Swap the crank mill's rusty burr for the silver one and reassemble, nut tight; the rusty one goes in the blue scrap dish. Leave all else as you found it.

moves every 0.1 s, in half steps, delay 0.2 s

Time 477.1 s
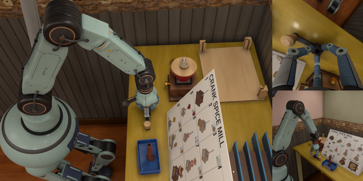C554 R488772424500600500502500600024t500481646i519509646m482509646e435640415

R506448505
R517430512i472487483
R530418523500498500500
R539414531
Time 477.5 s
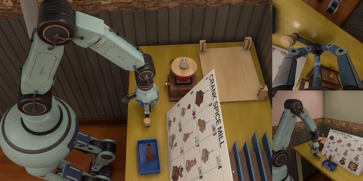C554 R489765425500600500502500600024t500482645i519509646m482509646e431638415

R544418534500498500500
R549420538
R553422540500498500500
R554428542500496500500
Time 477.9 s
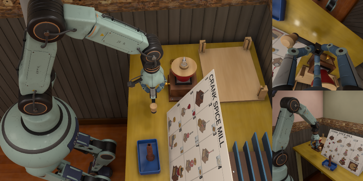C554 R498744432500600500501500600024t500482645i519509646m482509646e426636416

R557430545
R560432545500498500500
R560438545500498500500i472488483m528488483
R558448544500498500500
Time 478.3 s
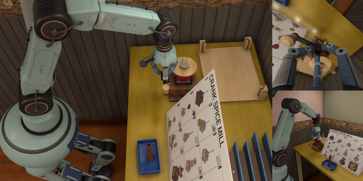C554 R511728441500600500499500600024t500482645i519509646m482509646e432639420

R556458543
R548478536500498500500
R536500528
R523514517
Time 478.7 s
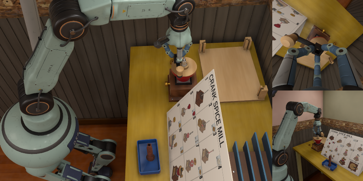C554 R523717451500600500497500600024t500482645i519509646m482510646e442646425

R512516509
R502512503
hold
hold
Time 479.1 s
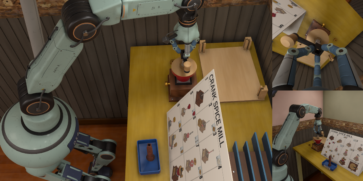C554 R528720454500600500497500600024t500482645i519509646m482510646e446649427

hold
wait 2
R504508502500494500500
R507516502500490500500i471488483
R506522501500492500500
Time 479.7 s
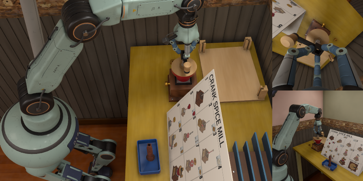C554 R528720454500600500497500600024t500482645i519509646m482510646e446649427

R500524500
R500518500
R500512500
R500510500
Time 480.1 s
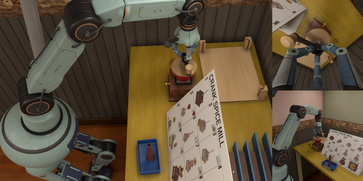C554 R528725454500600500491500600024t500482645i519510646m482510646e447650427

R503510500t500517491i471489483m529488483
R503508500
hold
hold
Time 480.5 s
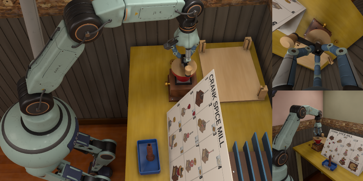C554 R528727454499600500492500600024t500482645i519510646m482510646e447650427

hold
R504508502
R504516502
R504518502
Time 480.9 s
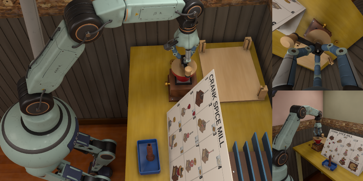C554 R528727454499600500492500600024t500482645i519510646m482510646e447650427

R504516502
R504514502
R504512502
hold
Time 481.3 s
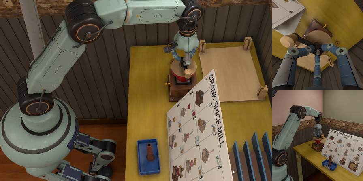C554 R528731454499600500492500600024t500482645i519510646m482510646e448651427

hold
R504506502t500509496i484494493m516494493
Rt500501500i499500500m501500500
Rt500498500i501501500m498501500
Rt500496500i502502500m496502500
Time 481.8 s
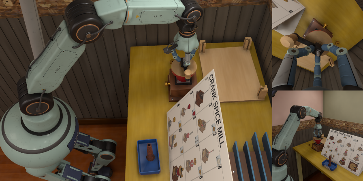C554 R528731454500600500492500600024t500482645i520510646m482510646e448651427

Rt500491500i505504500m492504500
Rt500490501i505505500m493504500
Rt500493501m496503500
Ri501502500
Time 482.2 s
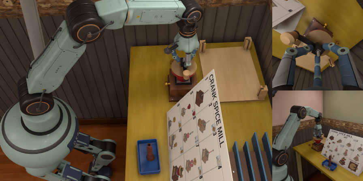C554 R529732454500600500492500600034t500477646i524512647m478512647e448651427

R500494500i499500500
R500484500
R500464500
R501442502
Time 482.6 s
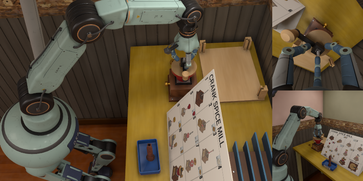C554 R529732454500600500492500600044t500470646i527515647m474515647e448651427

R497440510500496500500
R494452525500492500500
R488476544500488500500
R483506566500484500500
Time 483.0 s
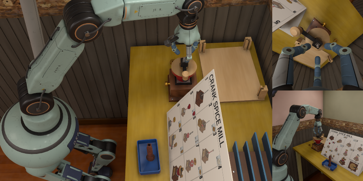C554 R528721455500600500490500600044t500470646i526515647m474515647e447649427

R480536576500480500500
R479558579500476500500
R481570575501474502500
R483580566501472502500
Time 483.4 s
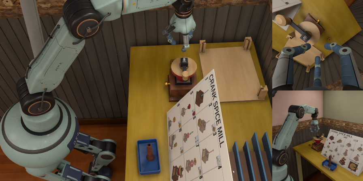C554 R524723470500600499476501597044t500470646i526515647m474515647e447651434

R484586558502472499500
R486592551502472499500
R489592538502474499500
R492590529500478500500
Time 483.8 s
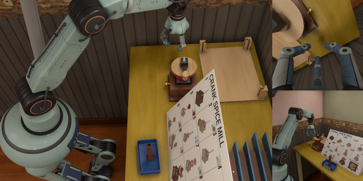C554 R521741485500600500456500590044t500470646i526515647m474515647e450657442

R495578519500484500500
R497562510502488499500
R498546504502492499500
R498528501
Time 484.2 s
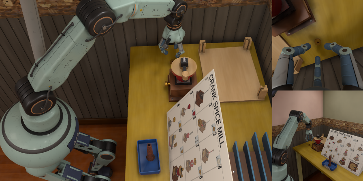C554 R519760491500600499443500582044t500470646i526515647m474515647e454663446

R500514500500498500500
R500506500
hold
R500500500
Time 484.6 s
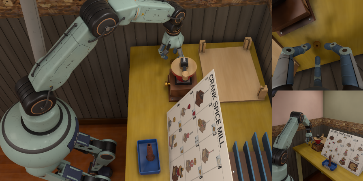C554 R519766491500600500440500580044t500470646i526515647m474515647e455665447

hold
hold
R502510499
R502522499
R502532499
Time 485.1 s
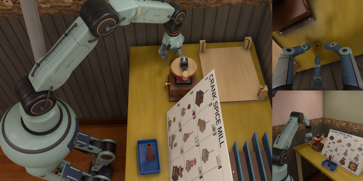C554 R519766491500600500440500580044t500470646i526515647m474515647e455665447

R500534500
R500526500
R500514500
R500506500
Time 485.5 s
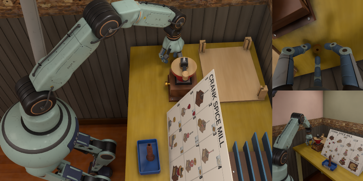C554 R520773491500600500440500580044t500470646i526515647m474515647e457668448

hold
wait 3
Rt500505500i495497500m504498500
hold
Rt500505500i495497500m504498500
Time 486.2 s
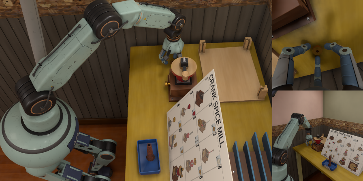C554 R520774491500600500440500580042t500471647i525514647m475515647e457668448

Rt500505500i495497500m504497500
Rt500505500i495497500m504497500
Rt500505500i495497500m504497500
Rt500505500i495497500m504498500
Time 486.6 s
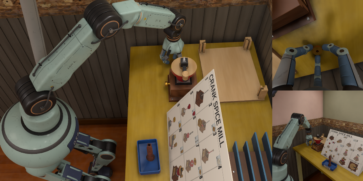C554 R520774491500600500440500580030t500477647i519511647m479512647e457668448

Rt500503499i495497498m505498498
R500502500t500510495i486492492m514492493
Rt500517491i478487486m522487487
R500496500t500519490i476487484m524486485
